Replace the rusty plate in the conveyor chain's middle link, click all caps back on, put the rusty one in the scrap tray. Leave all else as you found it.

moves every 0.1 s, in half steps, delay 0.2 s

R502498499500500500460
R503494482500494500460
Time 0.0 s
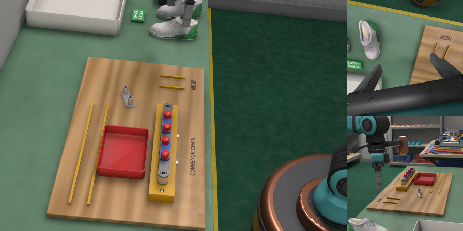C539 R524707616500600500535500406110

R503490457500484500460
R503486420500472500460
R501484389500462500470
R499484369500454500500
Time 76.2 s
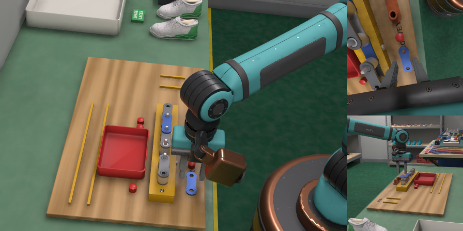C539 R534736483500600501600500497034

hold
R501510502
R501522502
R501522502
hold
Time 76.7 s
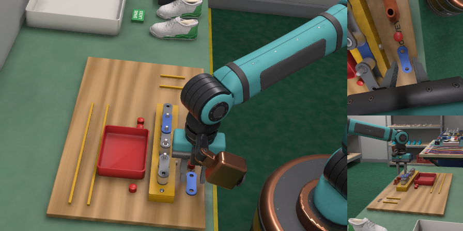C539 R534737482500600500600500497034

hold
hold
R501498502498500501466
hold
hold
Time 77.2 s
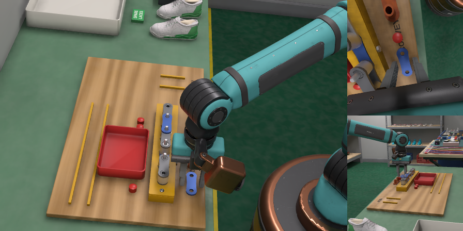C539 R534739482500600500600500497034

hold
R501496502
R501488502
R501474502
R494440506
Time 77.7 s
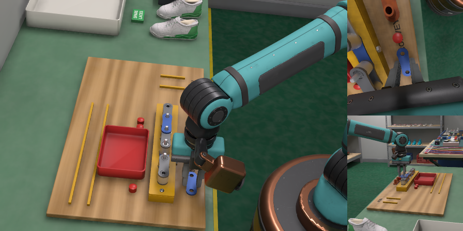C539 R534739483500600500600500497021

R485412513
R464400530
R446410543
R429438557
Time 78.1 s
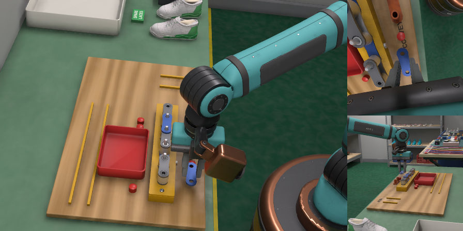C539 R532728484499600499600500497021

R424466560
R437490550
R459506533
R482508517
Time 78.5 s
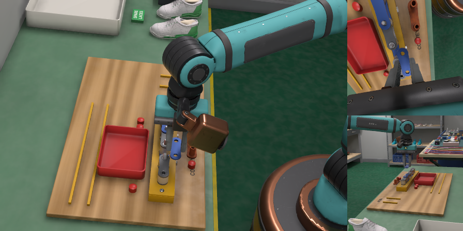C539 R521721492500600499600500497021

R495504507
hold
hold
R500506500500502500500
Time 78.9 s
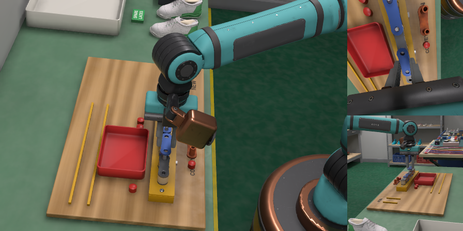C539 R518722495500600499600500497021

R501514502
R501524502
R503526501
R503520501
hold
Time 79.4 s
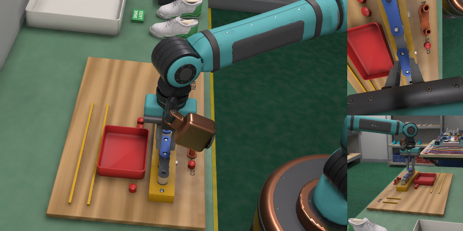C539 R518725495500600499600500496021

hold
hold
R501500502500500500513
hold
hold
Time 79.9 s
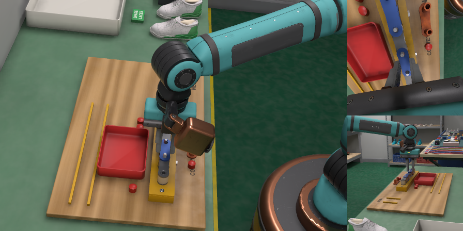C539 R518727495500600500600500496021

hold
R503492501
R503482501
R499472505
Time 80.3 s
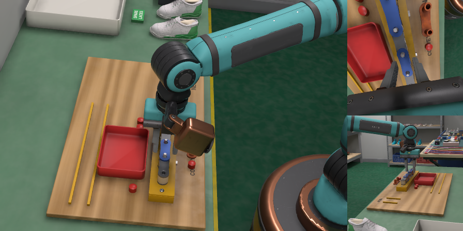C539 R518727495500600500600500496034

R492468518
R480470541
R467476572
R457486594
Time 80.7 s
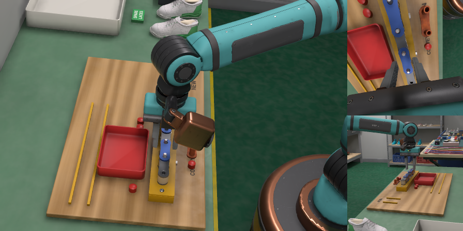C539 R516723497500600500600500496034

R450498610
R450516610
R451534604
R460552587
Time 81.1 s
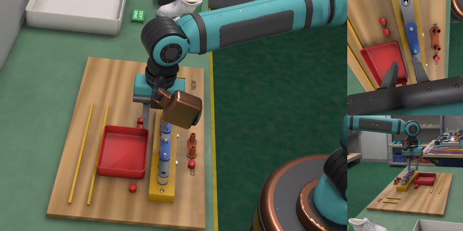C539 R510721511500600499600500496034

R470568568
R483562542
R492542523
hold
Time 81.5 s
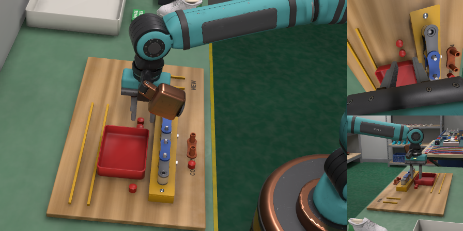C539 R503732526500600499600500496034

hold
hold
hold
R502510499
R502522499
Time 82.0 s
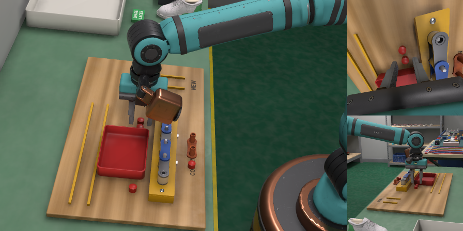C539 R503734527500600500600500496034

R502528499
R502526499
hold
R503506501
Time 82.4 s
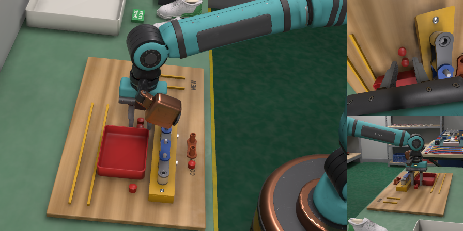C539 R503738527500600500600500496034

R503500501
hold
hold
R502498499500500500466
hold
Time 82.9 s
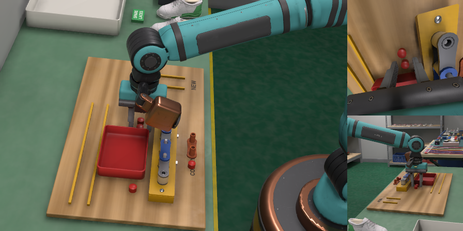C539 R503739527500600500600500496034

hold
hold
R503496501
R503488501
R503474501
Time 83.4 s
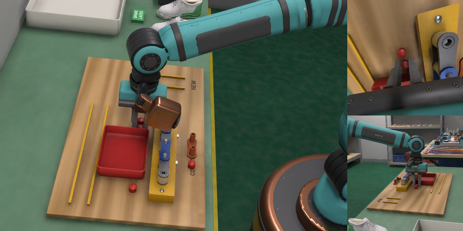C539 R503739526500600500600500496017

R509442499
R518412499
R539400496
R557408495
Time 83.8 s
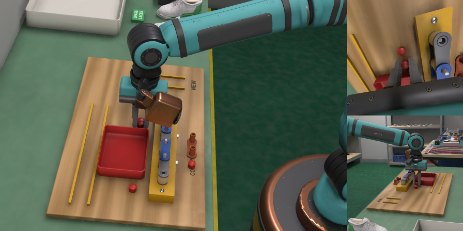C539 R503732526500600500600500496017

R572436493
R577464493
R563492494
R544506496
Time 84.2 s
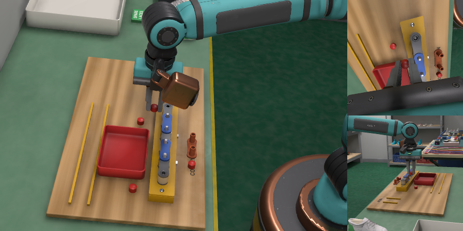C539 R513720525499600500600501496017

R522510499
hold
R504500500
hold
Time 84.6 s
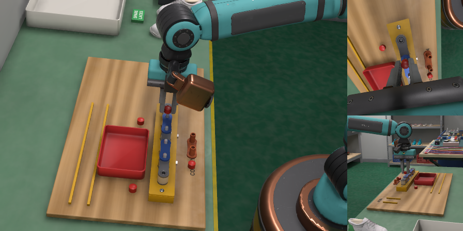C539 R519722525500600500600500496017

hold
R502504499
R502512499
R502520499
R503522501
R503524501
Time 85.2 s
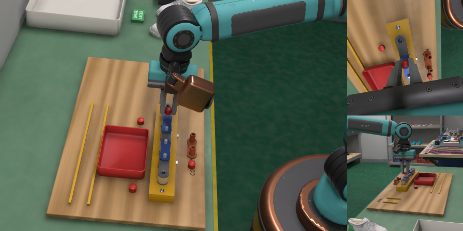C539 R519723525500600500600500496017

R503526501
R503524501
hold
hold
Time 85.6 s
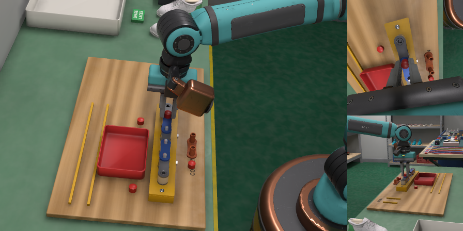C539 R519725525499600500600501496017

hold
R503520501
hold
R503512501
R503500501
R503494501
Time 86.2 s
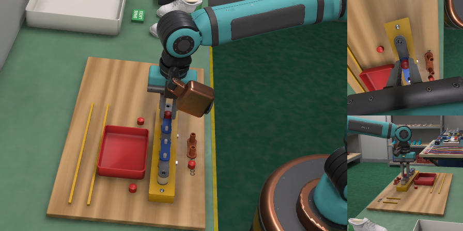C539 R519726525499600500600501496017

R503492501
hold
hold
R503492501500500500517
hold
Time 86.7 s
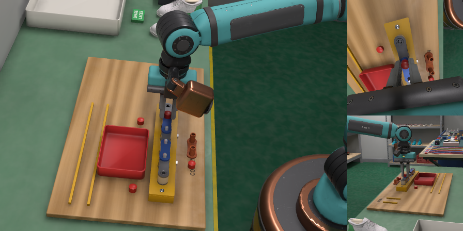C539 R519726525500600500600500496017

hold
hold
R500498500
R500490500
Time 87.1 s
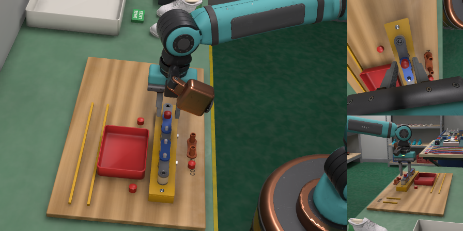C539 R519725525500600500600500496034

R500480500
R492456507
R479440512
R458444524
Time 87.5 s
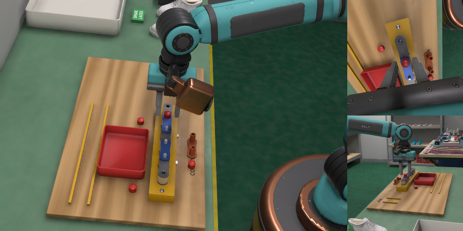C539 R519723525500600500600500496034

R442470531
R433514536
R435554535
R450590529
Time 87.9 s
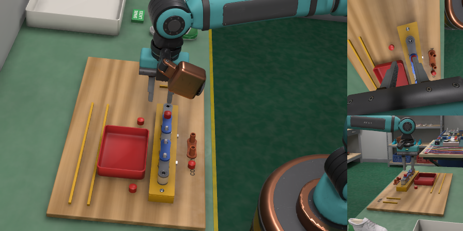C539 R512716528500600500600500496034

R467608519
R483586510
hold
R501514502
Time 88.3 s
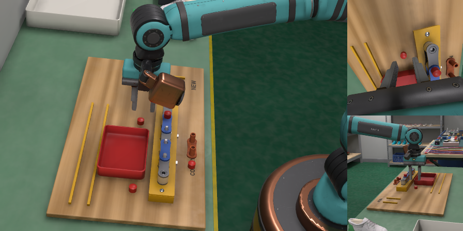C539 R503732533500600500600500496034

hold
hold
hold
R500510500
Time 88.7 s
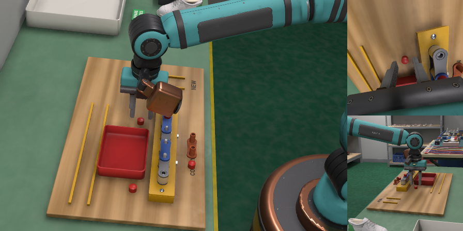C539 R503734533500600500600500496034

R500520500
R500528500
R502526499
hold
hold
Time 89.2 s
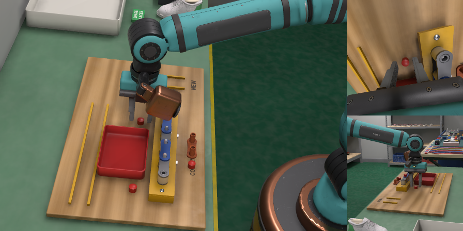C539 R503737533500600500600500496034

R503500501
hold
hold
R502498499500500500466
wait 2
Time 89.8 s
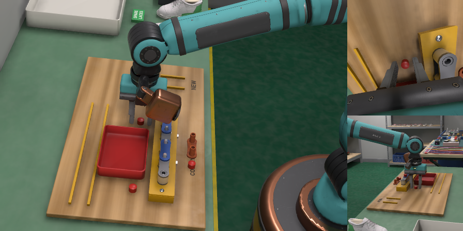C539 R503739533500600500600500496033

hold
R503492501
R503482501
R506458494
R513424486
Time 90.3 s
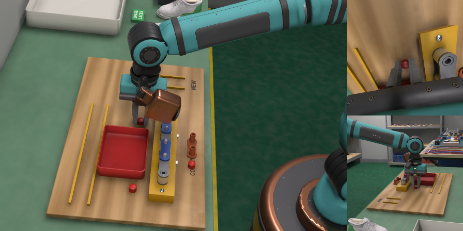C539 R503739533500600500600500496017

R528402465
R546398444
R564422422
R575452406
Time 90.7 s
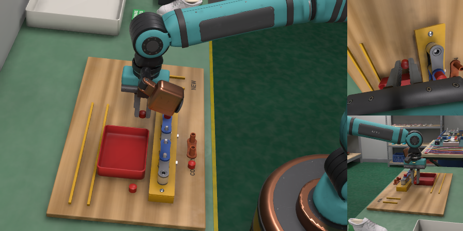C539 R504730531500600500600500496017

R569480412
R554500434
R531510461
hold
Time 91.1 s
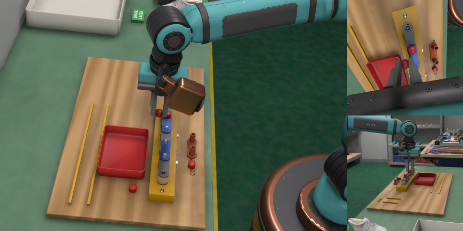C539 R516720516500600500600500496017

R506504494
hold
hold
hold
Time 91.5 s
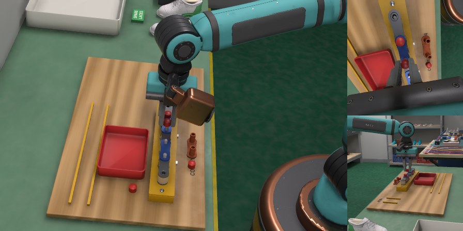C539 R518722513500600500600500496017

R503506501
R501512502
R501520502
R501522502
R503526501
R503526501
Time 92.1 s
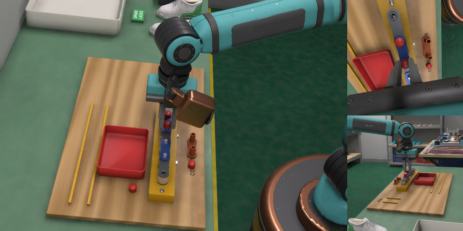C539 R518724513500600500600500496017

R503524501
hold
hold
hold
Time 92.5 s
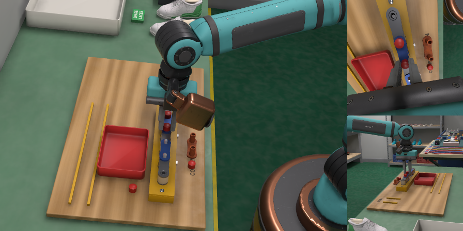C539 R518725513499600500600501496017

hold
R503506501
R503496501
R503492501
hold
